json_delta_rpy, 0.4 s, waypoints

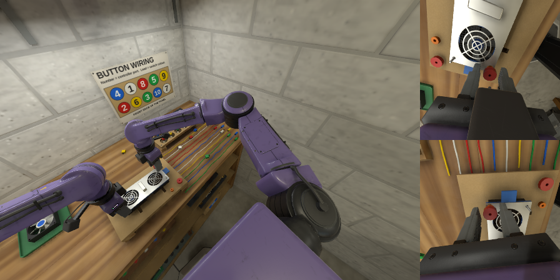R 535 -83 99, 0 0 -100, -96 -28 0, 36. L 439 85 98, 0 0 -100, -96 -28 0, 36. Base. Camera 112 -51 629, 53 -44 -72, -63 -77 0

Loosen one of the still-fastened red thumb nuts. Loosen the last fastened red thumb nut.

{"right": {"position": {"x": -0.8, "y": -0.5, "z": -0.1}, "rotation": {"roll": 0.0, "pitch": 0.0, "yaw": -56.1}}, "left": {"position": {"x": -0.2, "y": 0.7, "z": -0.1}, "rotation": {"roll": 0.0, "pitch": 0.0, "yaw": -56.5}}}
